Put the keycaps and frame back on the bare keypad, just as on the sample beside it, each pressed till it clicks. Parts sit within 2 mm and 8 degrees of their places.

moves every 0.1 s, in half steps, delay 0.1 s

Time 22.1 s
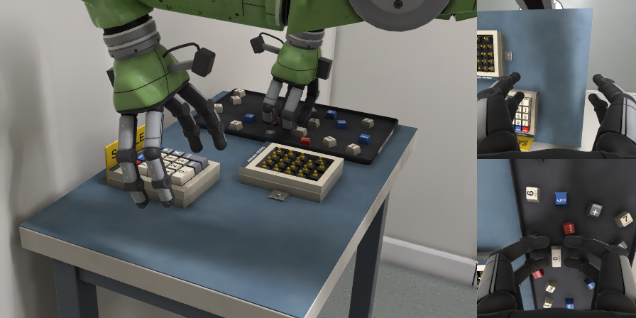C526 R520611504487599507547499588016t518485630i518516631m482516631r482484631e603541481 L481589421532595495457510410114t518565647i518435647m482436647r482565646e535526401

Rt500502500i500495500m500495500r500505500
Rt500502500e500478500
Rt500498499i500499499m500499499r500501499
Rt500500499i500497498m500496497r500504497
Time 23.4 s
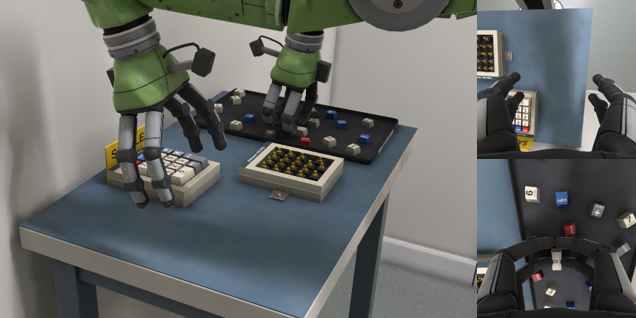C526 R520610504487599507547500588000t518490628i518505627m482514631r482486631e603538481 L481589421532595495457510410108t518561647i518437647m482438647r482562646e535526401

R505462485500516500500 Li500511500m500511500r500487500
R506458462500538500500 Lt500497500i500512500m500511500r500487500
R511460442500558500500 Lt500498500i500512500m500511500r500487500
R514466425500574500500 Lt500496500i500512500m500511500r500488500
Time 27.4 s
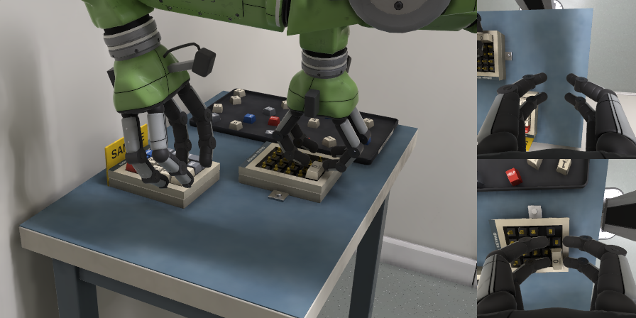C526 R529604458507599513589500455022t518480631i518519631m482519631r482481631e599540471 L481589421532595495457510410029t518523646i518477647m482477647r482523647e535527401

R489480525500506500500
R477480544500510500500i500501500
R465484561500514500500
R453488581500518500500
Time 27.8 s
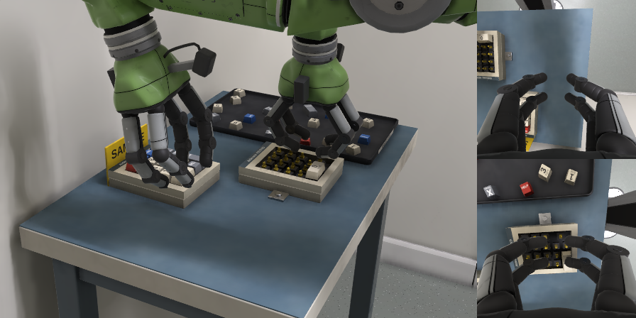C526 R524601466508599512586500449024t518480631i518520631m482520631r482480631e595538472 L481588421532595495457510410029t518523646i518477647m482477647r482523647e535527401

R446490594500520500500
R443494601500522500500
R443496601502522502500
R443500599502522502500
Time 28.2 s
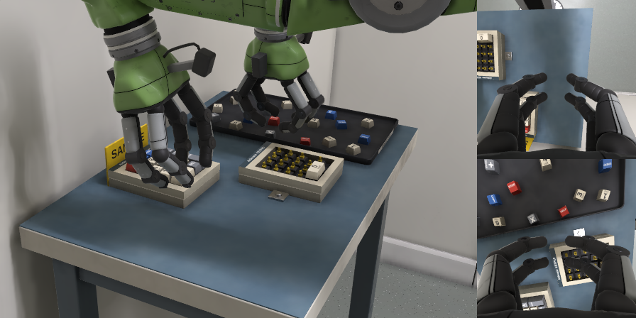C526 R512600486510599511577499436024t518480631i518520631m482520631r482480631e583535478 L481589422532595495457510410029t518523646i518477647m482477647r482523647e535527401

R443504599502522502500
R443508599500522502500
R444514597500520502500
R450518585502518502500
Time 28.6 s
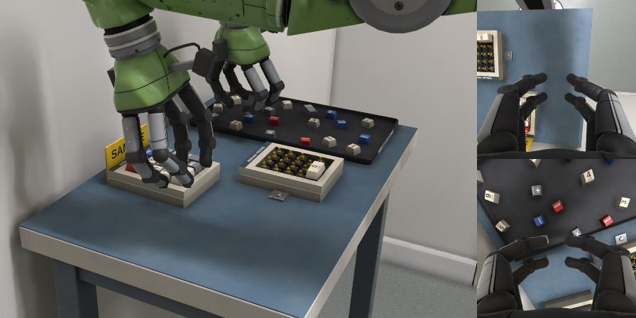C526 R500602507512599509566499425024t518480631i518520631m482520631r482480631e568530487 L481589421532595495457510410029t518523646i518477647m482477647r482523647e535527401

R459522571502516502500
R472526547501512504500
R485526526501506504500
R496518509
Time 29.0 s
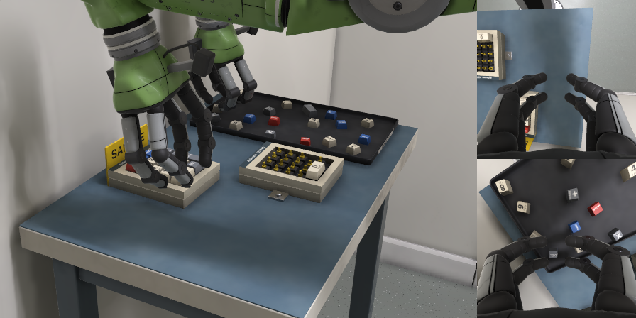C526 R493607518513599508559499420024t518480631i518520631m482520631r482480631e558525493 L481589422532595495457510410029t518523646i518477647m482477647r482523647e535527401

hold
hold
hold
hold
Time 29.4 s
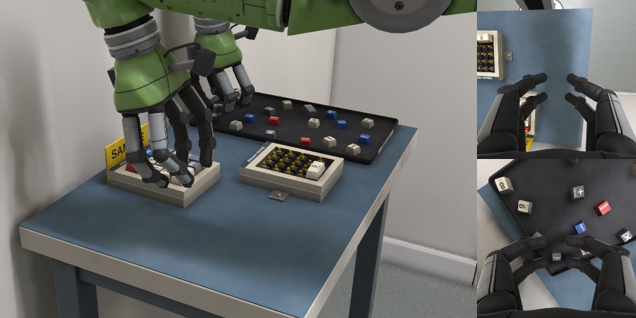C526 R493608518512599509559500420024t518480631i518520631m482520631r482480631e558525493 L481589421532595495457510410029t518523646i518477647m482477647r482523647e535527401

hold
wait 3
R506510501t500505500i500495500m500495500r500505500
R506520501
R504516501i500495500m500495500r500505500 L502498500
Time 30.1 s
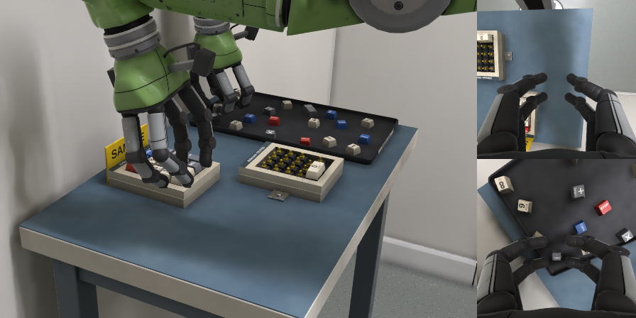C526 R493611518512599509559500420018t518483631i518517631m482517631r482483631e557525494 L481589421532595495457510410029t518523646i518477647m482477647r482523647e535527401

Rt500503500i500495500m500495500r500505500
Rt500503500i500495500m500495500r500505500
Rr500505500
Rt500503500m500500499r500501500
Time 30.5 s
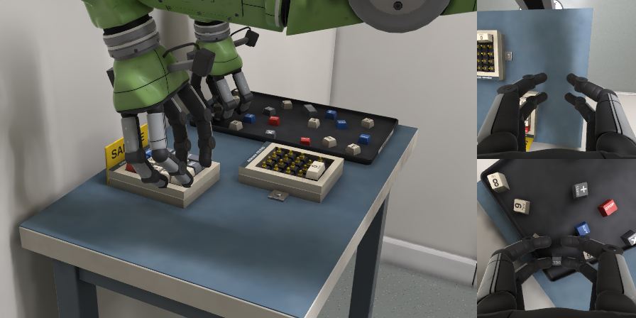C526 R493611518512599509559500420010t518487631i518512631m482514631r482486631e557525494 L481589421532595495457510410029t518523646i518477647m482477647r482523647e535527401

Rt500500499i500498498m500497498r500503498
Rt500501498i500495497m500493496r500506496
R504498499t500502497i500493496m500491496r500509495
Rm500491496
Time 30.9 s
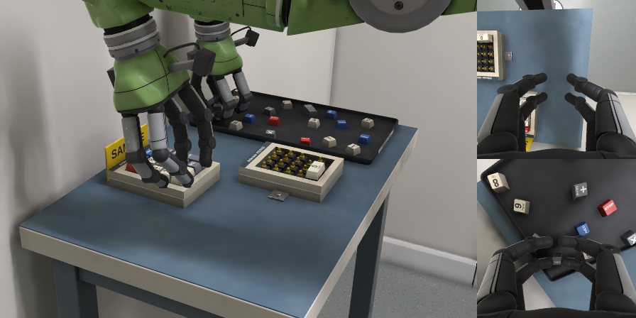C526 R493611518512599509559500420005t518488629i518509629m482514630r482487630e557525494 L481588421532595495457510410029t518523646i518477647m482477647r482523647e535527401

hold
Ri500499499
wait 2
R504494499
R506488499
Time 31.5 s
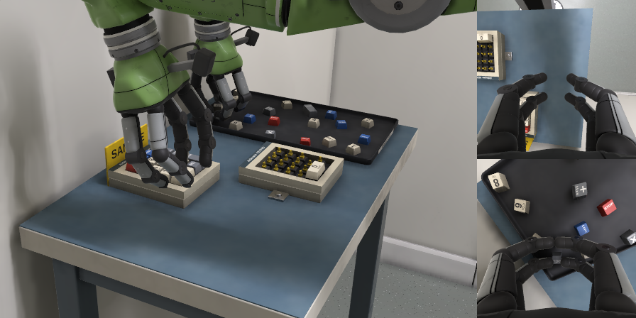C526 R493611518512599509559500420000t518490628i518505627m482513630r482487630e557525494 L481588421532595495457510410029t518523646i518477647m482477647r482523647e535527401

R510474491500504500500
R518462479500510500500
R533458457500522500500
R551460435500534500500
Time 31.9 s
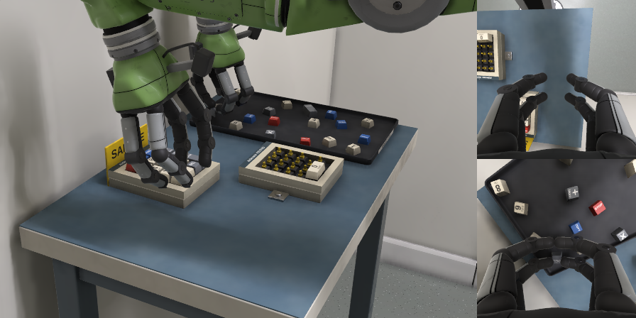C526 R495605515512599508555500417000t518490628i518505627m482513631r482487631e563528491 L481589422532595495457510410029t518523646i518477647m482477647r482523647e535527401

R563468416500544498500
R567474407500550498500
R570484402500552498500
R570488402500552498500
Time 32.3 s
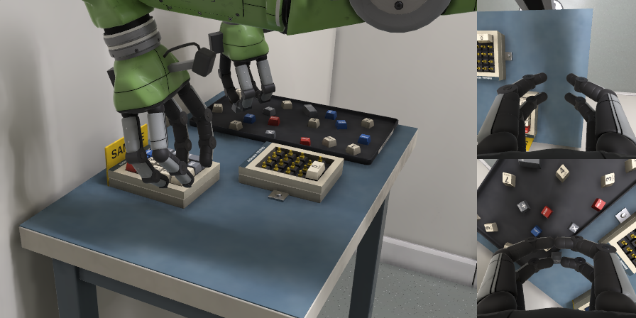C526 R507599498513599504527501404000t518490628i518505627m482513631r482487631e578535483 L481588421532595495457511410029t518523646i518477647m482477647r482523647e535527401

R568492402498552498500
R568496400498552498500
R568500400498552498500
R566502403500552498500
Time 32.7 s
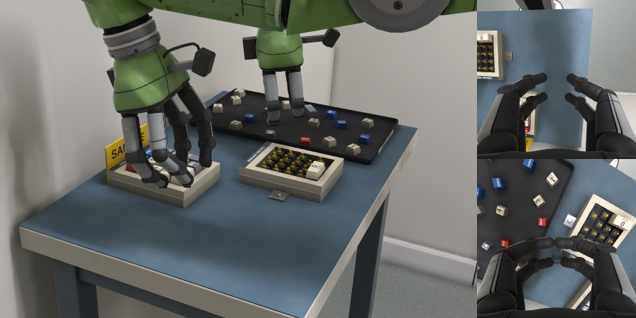C526 R521598477514599499491500400000t518490628i518505627m482513631r482487631e591541477 L481588421532595495457511410029t518523646i518477647m482477647r482523647e535527401

R560506412500548498500
R551510427498540498500
R537514446498530498500
R525514464498520498500
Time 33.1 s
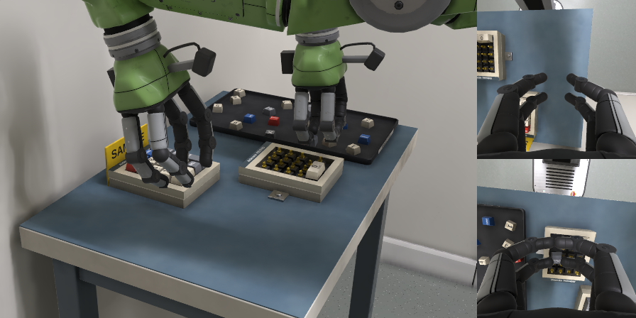C526 R532599461513599495460500408000t518490628i518505627m482513631r482487631e601546474 L481588421532595495457510410029t518523646i518477647m482477647r482523647e535527401

R512510481
hold
hold
hold
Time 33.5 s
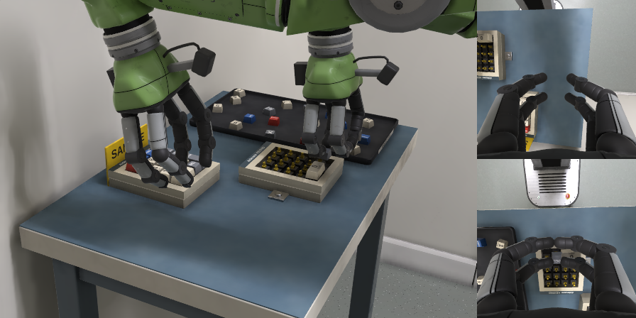C526 R534601457513599493455500411000t518490628i518505627m482513631r482487631e602547474 L481588421532595495457510410029t518523646i518477647m482477647r482523647e535527401

R502504502
R502508502
R502512502
R502512502
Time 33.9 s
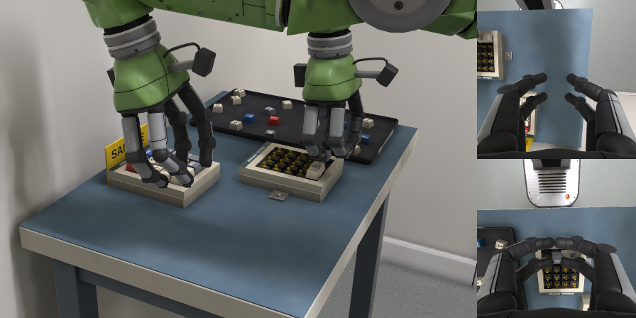C526 R534602457513599493455500411000t518490628i518505627m482513631r482487631e602547474 L481588421532595495457510410029t518523646i518477647m482477647r482523647e535527401

hold
hold
hold
hold
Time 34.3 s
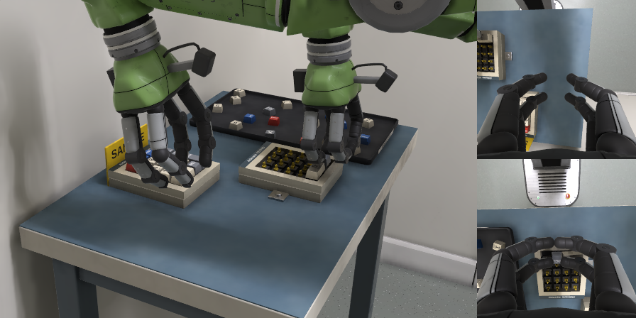C526 R534603457513599493455500411000t518490628i518505627m482513631r482487631e602548474 L481588421532595495457510410029t518523646i518477647m482477647r482523647e535527401

R502502502t500499501i500501501m500493496r500507496
Rt500496502i500507502m500498498r500501498
Rt500492502i500513503m500504499r500495499
R502500500t500491502i500514503m500507500r500493500
R502498500m500508501r500493501
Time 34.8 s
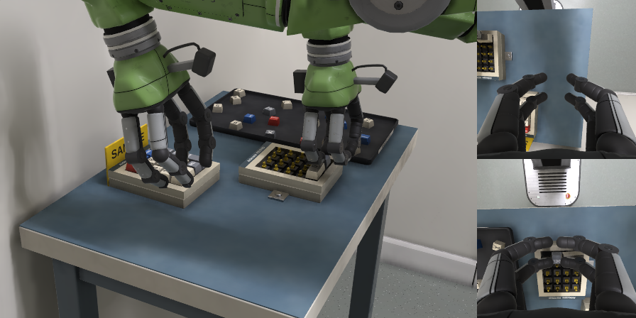C526 R534604457513599493455500411012t518485630i518513629m482514630r482485630e602548474 L481588421532595495457510410029t518523646i518477647m482477647r482523647e535527401

R502496502500502500500m500505501
R503488512500506500500m500502500
R504482526500510500500
R504480544500518500500
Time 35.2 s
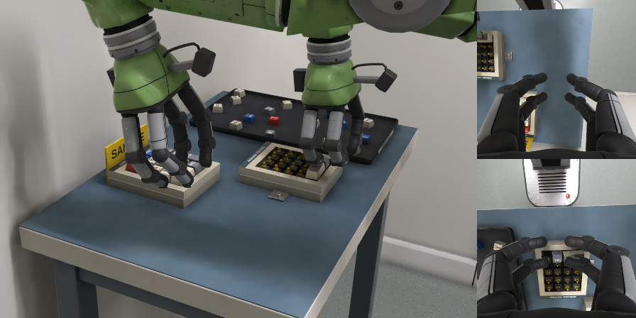C526 R534602460513599493451500413024t518480630i518520630m482520630r482480631e602547474 L481588421532595495457511410029t518523646i518477647m482477647r482523647e535527401

R505484565500526500500
R505488585500534500500
R506492597500538500500
R503494604502540500500
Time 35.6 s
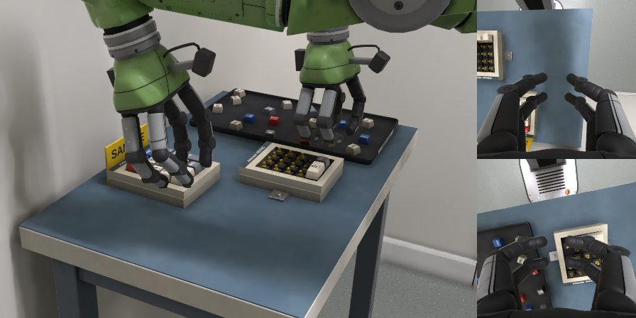C526 R535599473511599490436500423024t518480630i518520630m482520630r482480631e604547478 L481588421532595495457511410029t518523646i518477647m482477647r482523647e535527401

R504498606502542500500
R504502606502542500500
R504506606502542500500
R504512606502542500500
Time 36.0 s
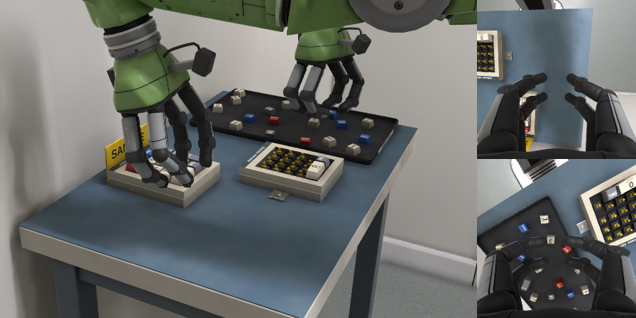C526 R535599495508599487416500446024t518480630i518520630m482520630r482480631e603547482 L481588421532595495457510410029t518523646i518477647m482477647r482523647e535527401

R501516604502540500500
R503522592502536500500
R502526573502530502500
R503528549502520502500
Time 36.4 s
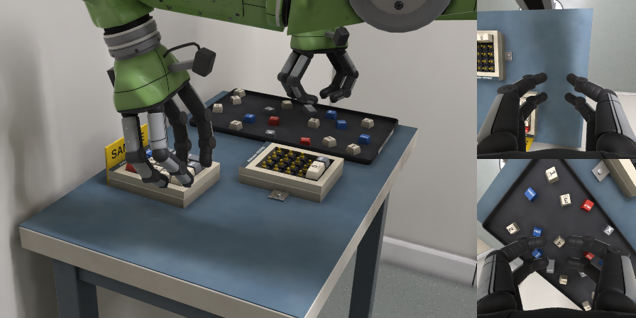C526 R535603515505599485404500471024t518480630i518520630m482520630r482480631e600548488 L481588422532595495457510410029t518523646i518477647m482477647r482523647e535527401

R502526528502510502500
R503516512
R502506502500502500500
hold
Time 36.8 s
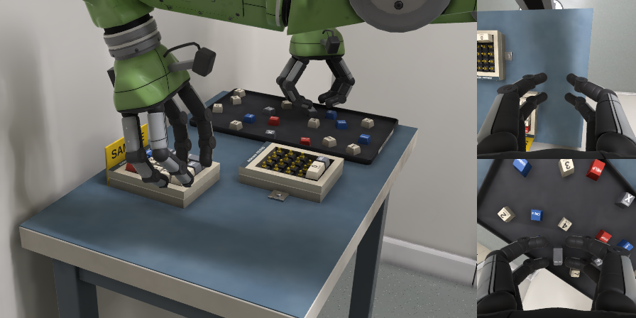C526 R535608521503599485403500477024t518480630i518520630m482520630r482480631e599549490 L481588422532595495457510410029t518523646i518477647m482477647r482523647e535527401

hold
R500510498t500504500i500498500m500498500r500503500
R500520498t500506500i500495500m500492500r500505500
R502516498m500490500
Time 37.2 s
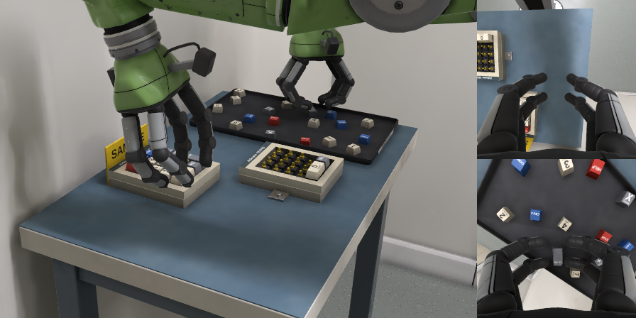C526 R535610520504599485402500478022t518482631i518519630m482520630r482481631e599550490 L481588422532595495457510410029t518523646i518477647m482477647r482523647e535527401

Ri500495500m500495500r500505500
Rt500502500i500495500m500496500r500505500
Rt500502500i500495500m500498500r500505500
Rt500503500m500499500r500501500
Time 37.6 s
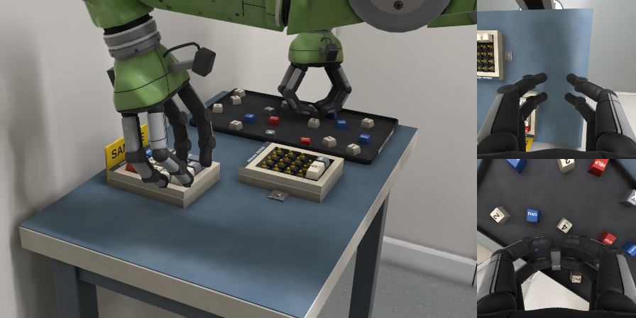C526 R535611520503599485402500478011t518486631i518513630m482513631r482486631e599550490 L481588422532595495457510410029t518523646i518477647m482477647r482523647e535527401

R502500500t500499500i500499500m500498499r500502499
Rt500500499i500497498m500495497r500505497
Rt500502497i500495496m500492495r500509495
Rt500504497i500494496m500491495
Rt500503498
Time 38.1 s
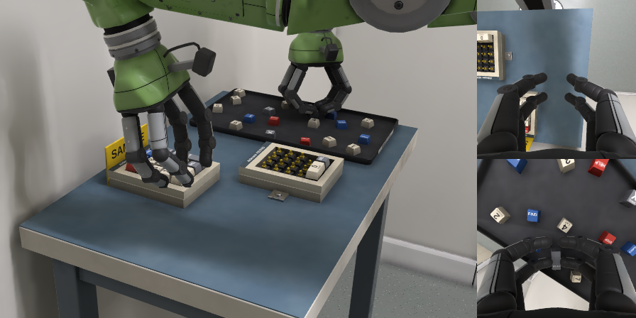C526 R535611520503599485402500478004t518488629i518508628m482513631r482486631e599550490 L481588422532595495457510410029t518523646i518477647m482477647r482523647e535527401

Ri500498499
hold
hold
R502494500
R502486498
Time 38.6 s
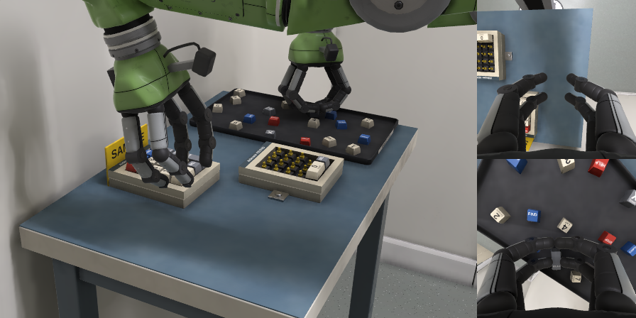C526 R535611520503599485402500478000t518490628i518505626m482513631r482486631e599550490 L481588422532595495457510410029t518523646i518477647m482477647r482523647e535527401

R502472489500496500500
R500460475500490500500
R501456449502478500500
R501460424500468500500
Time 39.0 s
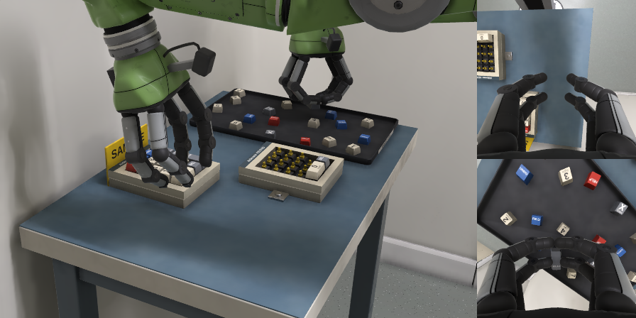C526 R535603513505599487405500467000t518490628i518505626m482513631r482486631e600548488 L481588422532595495457510410029t518523646i518477647m482477647r482523647e535527401

R502468401500458500500
R502476391500454500500
R501484387498452500500
R501488389498452498500
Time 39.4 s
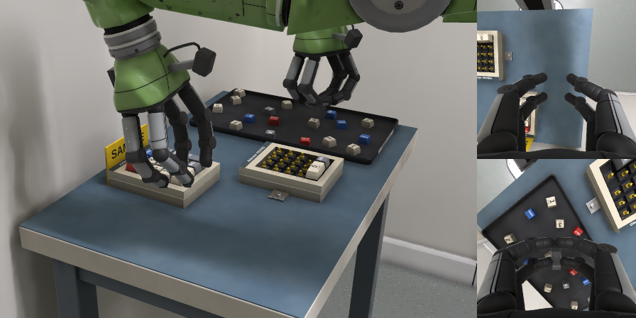C526 R535599494508599489418500442000t518490628i518505626m482513631r482486631e604548481 L481588421532595495457510410029t518523646i518477647m482477647r482523647e535527401

R501494389498450498500
R499500389498452500500
R500504402498458500500
R500506418498464500500
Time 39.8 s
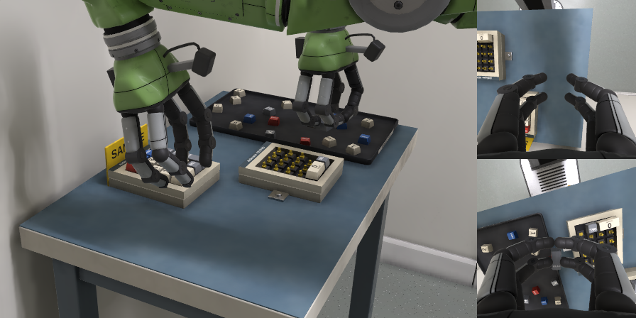C526 R535598472512599492442501419000t518490628i518505626m482513631r482486631e604547477 L481588421532595495457510410029t518523646i518477647m482477647r482523647e535527401

R500512438498472500500
R501516459498482500500
R502510481498492500500
hold
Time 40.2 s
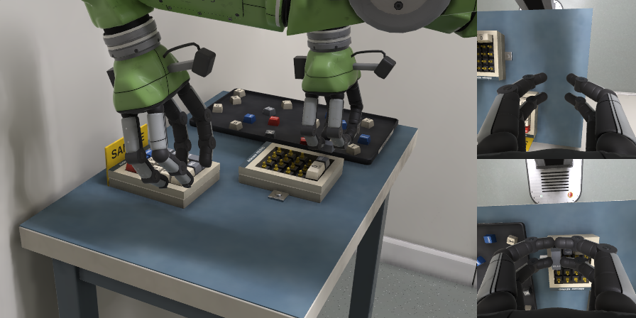C526 R534601462513599494455501411000t518490628i518505626m482513631r482486631e602548475 L481589421532595495457510410029t518523646i518477647m482477647r482523647e535527401

hold
hold
hold
R502504500
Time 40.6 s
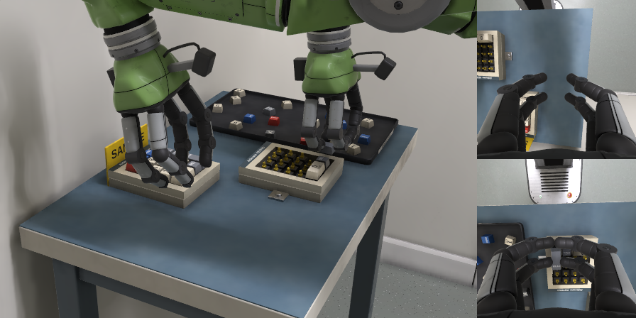C526 R535601462513599493454500411000t518490628i518505626m482513631r482486631e603548475 L481588421532595495457510410029t518523646i518477647m482477647r482523647e535527401

R500508500
R500510500
R502512502
hold
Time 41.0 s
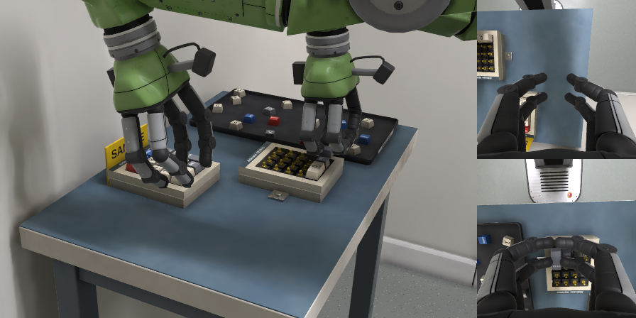C526 R534603462513599493454500411000t518490628i518505626m482513631r482486631e603549475 L481589421532595495457510410029t518523646i518477647m482477647r482523647e535527401

hold
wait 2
R500502500t500499501i500501501m500493496r500508496
Rt500495502i500506503m500498498r500503498
Rt500491503i500512504m500505500r500496499
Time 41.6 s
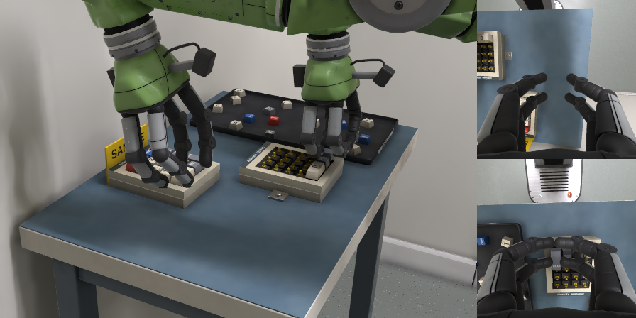C526 R534604462513599493454500411000t518490628i518506627m482513631r482486631e602549475 L481588421532595495457510410029t518523646i518477647m482477647r482523647e535527401

Rt500491502i500513503m500507500r500494499
Ri500510502m500508500r500493500
R504496501500498500500m500505500
R508488506500490500500m500502500r500498500
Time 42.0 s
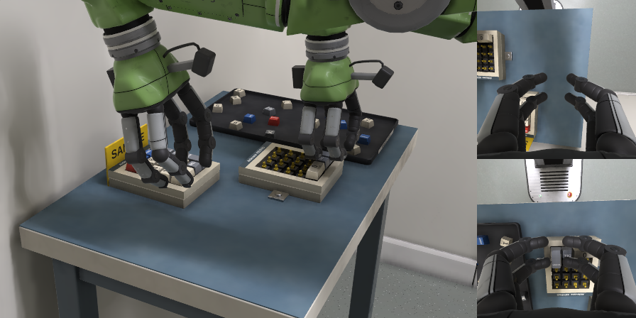C526 R534604462513599493454500411022t518481630i518518630m482519630r482481630e603549475 L481588421532595495457510410029t518523646i518477647m482477647r482523647e535527401

R514478515500480500500
R523478528500462500500
R529482538500446500500
R538490551500430500500
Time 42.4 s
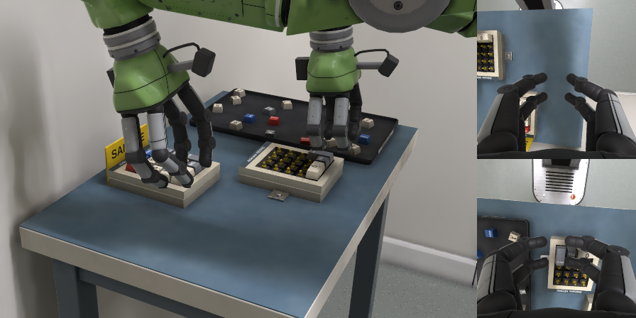C526 R537600466514599496473500404024t518480630i518520631m482520630r482480630e606546476 L481589421532595495457511410029t518523646i518477647m482477647r482523647e535527401

R542496558502420500500
R543506562502412500500
R539512561502414500500
R533522554500424500500e539492501
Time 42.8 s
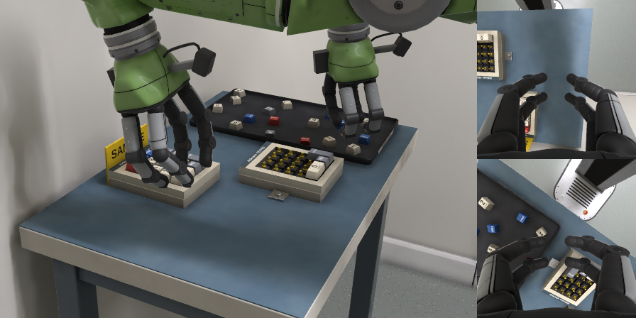C526 R545600479514599504530500404024t518480630i518520631m482520630r482480630e615544477 L481588421532595495457511410029t518523646i518477647m482477647r482523647e535527401

R529530545500436500500e533496501
R519534529502456500500e522504499
R511532514502476500500e512510499
R505520505502490500500e504506499
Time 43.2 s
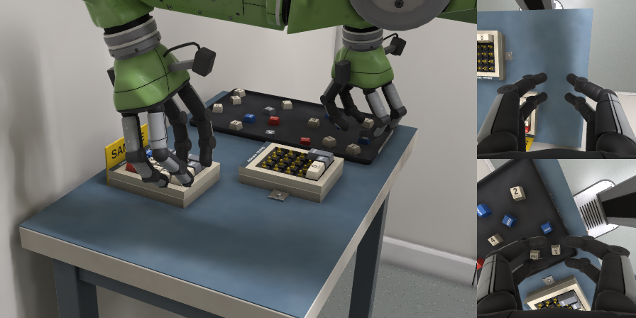C526 R550606487512599509564500423024t518480630i518520631m482520630r482480630e620544477 L481588422532595495457510410029t518523646i518477647m482477647r482523647e535527401

Re502502500
R502500500
hold
R502500500t500504500i500497500m500497500r500502500
R502510500t500506500i500495500m500495500r500508500
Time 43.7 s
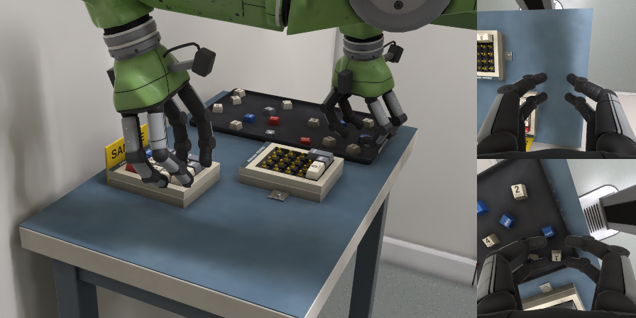C526 R550608487512599510566500425024t518480630i518520631m482520630r482480630e620545477 L481588421532595495457510410029t518523646i518477647m482477647r482523647e535527401

R502520500498502502500r500510500
R502516502i500495500m500495500r500505500
Rt500502500i500495500m500495500r500504500
R502500500t500502500m500495500
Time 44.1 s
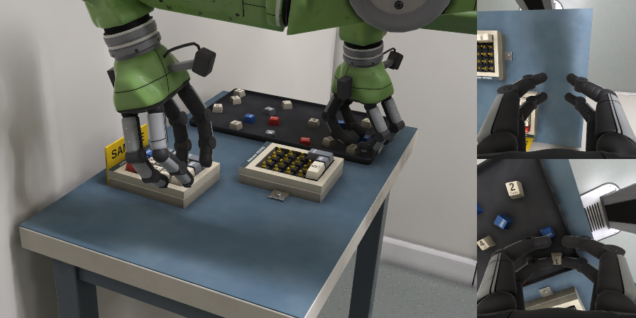C526 R550611487511599509566500424013t518486630i518514631m482515630r482487630e620546477 L481588421532595495457510410029t518523646i518477647m482477647r482523647e535527401

Rt500503500i500497500m500499500r500500501
R502500500t500499500i500499499m500498499r500502499
Rt500501498i500496497m500495497r500505497
Rt500502497i500493495m500492495r500508495
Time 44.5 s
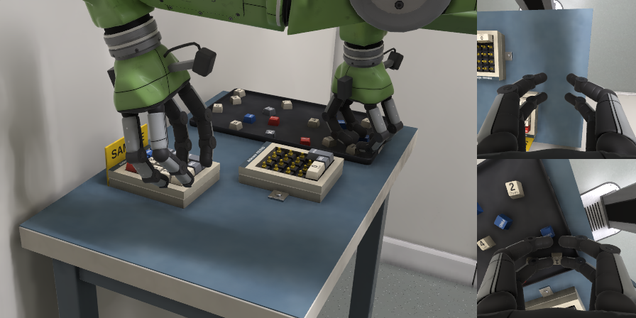C526 R550611487511599509566500424008t518487630i518511630m482514631r482487631e620546477 L481588421532595495457510410029t518523646i518477647m482477647r482523647e535527401

Ri500494496m500491495r500509495
Ri500496498
Rt500501500
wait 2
R502494500
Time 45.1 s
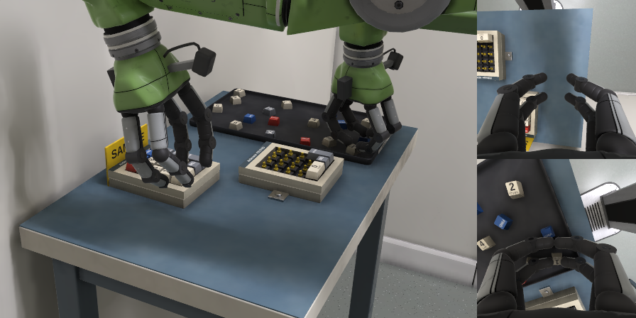C526 R550611487511599509566500424000t518490628i518505626m482514631r482487630e620546477 L481588421532595495457510410029t518523646i518477647m482477647r482523647e535527401

R502486500
R499474494500506500500
R493462485500514500500
R477454464500534500500
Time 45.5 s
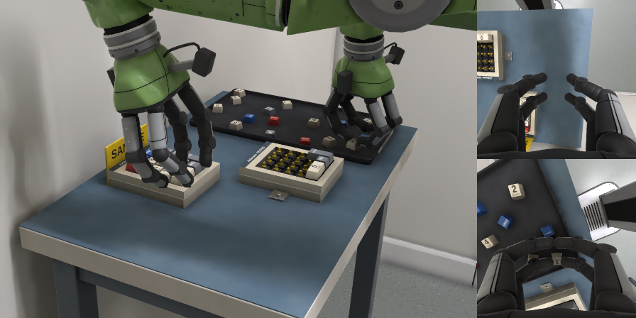C526 R549606486511599509562500422000t518490628i518505626m482514631r482487631e620544477 L481588422532595495457510410029t518523646i518477647m482477647r482523647e535527401

R467456444500554500500
R454464426500570498500
R448474415500580498500
R443484411500584500500
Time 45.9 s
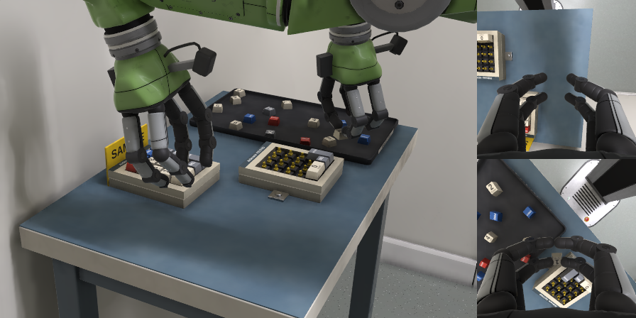C526 R539598470515599503513501401000t518490628i518505626m482514631r482487630e608544476 L481588422532595495457510410029t518523646i518477647m482477647r482523647e535527401

R441492411498582500500
R447500422498574500500
R456506434498564500500
R468512452498546502500
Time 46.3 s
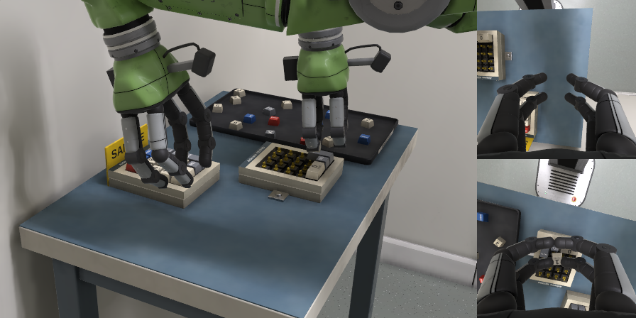C526 R529599455515599496468501405000t518490628i518505626m482514631r482487630e595546472 L481589421532595495457510410029t518523646i518477647m482477647r482523647e535527401

R479514470498530502500
R491510486498516502500
hold
hold
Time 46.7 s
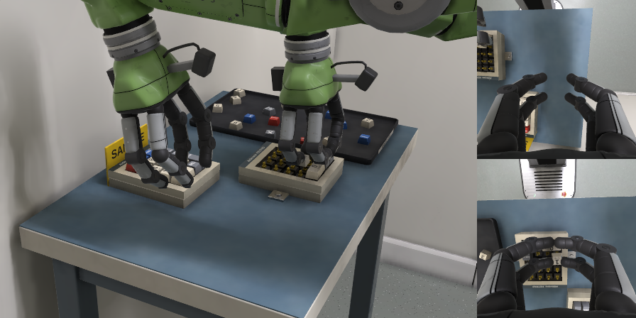C526 R526601451513599494454500411000t518490628i518505626m482514631r482487630e593547471 L481589421532595495457510410029t518523646i518477647m482477647r482523647e535527401

hold
R502500502
hold
R500500502
hold
